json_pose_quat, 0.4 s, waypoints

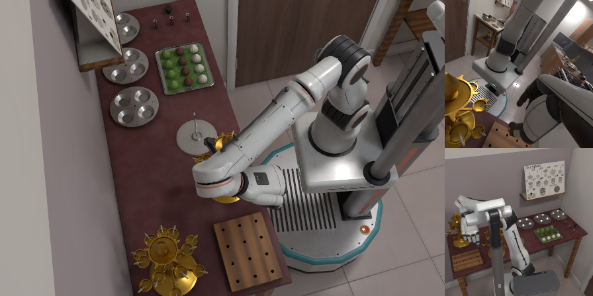R 362 270 244, 0 -6 -100, -98 -17 1, 27, tips 21 32 177, 22 101 178, 9 61 105, -14 57 94, -30 55 85. Base. Camera 497 718 1358, -3 -47 -88, -100 7 0
{"arm": {"position": [0.362, 0.270, 0.244], "rotation": [0.023, 0.765, -0.643, 0.020], "gripper": 0.027, "thumb": [0.021, 0.032, 0.177], "index": [0.022, 0.101, 0.178], "middle": [0.009, 0.061, 0.105], "ring": [-0.014, 0.057, 0.094], "little": [-0.030, 0.055, 0.085]}, "base": [0.000, 0.000, 0.000]}

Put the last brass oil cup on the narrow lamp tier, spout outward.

{"arm": {"position": [0.355, 0.275, 0.238], "rotation": [0.021, 0.775, -0.631, 0.012], "gripper": 0.028, "index": [0.021, 0.101, 0.178], "middle": [0.008, 0.061, 0.105], "ring": [-0.014, 0.057, 0.093], "little": [-0.030, 0.055, 0.084]}}
